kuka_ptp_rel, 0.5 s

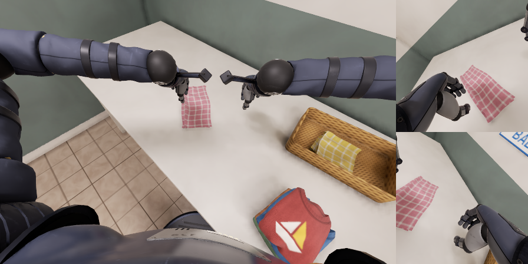R joints 104 36 -109 115 -127 70 -90, 546 -99 148, 6 0 -100, 100 0 6, 26, tips 15 26 124, 21 67 125, 4 68 125, -12 67 121, -28 70 109. L joints 102 41 -108 117 52 -70 87, 545 125 148, 6 0 -100, -100 0 -6, 26, tips 15 -26 124, 21 -67 125, 4 -67 125, -13 -68 121, -28 -70 109. Torso joints 655. Base. Head 8 56. Camera 121 10 554, 55 8 -83, 14 -99 0

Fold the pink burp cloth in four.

R: PTP_REL {A1 -0.01, A2 0.16, A3 -0.04, A4 0.13, A5 -0.06, A6 -0.02, A7 -0.01}
L: GRIP(25.6)
SET_base({forward 1.8, left 0.1, turn_left 7.90})
